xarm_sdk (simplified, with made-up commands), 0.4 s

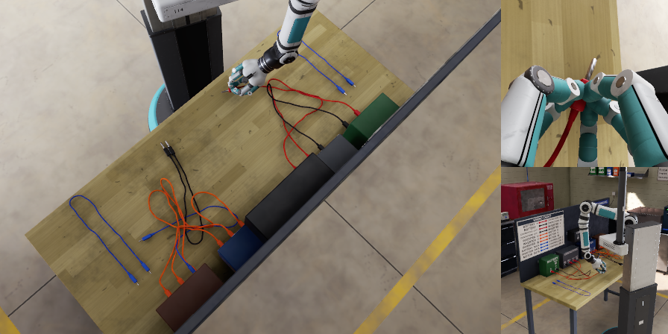R 275 78 64, -10 -69 -71, -91 35 -22, 7, tips 0 -11 141, 7 -3 140, 6 7 141, -4 13 143, -12 -9 144. Base. Camera 952 -174 1351, -27 15 -95, 37 93 4
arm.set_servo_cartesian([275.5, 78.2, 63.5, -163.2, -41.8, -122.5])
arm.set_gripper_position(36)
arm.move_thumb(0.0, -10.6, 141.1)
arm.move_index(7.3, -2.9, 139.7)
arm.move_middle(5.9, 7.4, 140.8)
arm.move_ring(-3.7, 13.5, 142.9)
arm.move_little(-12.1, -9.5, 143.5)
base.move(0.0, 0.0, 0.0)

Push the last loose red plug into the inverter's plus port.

arm.set_servo_cartesian([323.3, 8.7, 71.1, -162.6, -42.2, -111.6])
arm.set_gripper_position(0)
arm.move_thumb(0.0, 0.0, 133.7)
arm.move_index(-8.2, 2.9, 128.0)
arm.move_middle(-5.8, -7.9, 126.1)
arm.move_ring(6.6, -8.3, 125.3)
arm.move_little(10.4, 3.9, 125.5)
base.move(0.1, 0.0, 0.0)
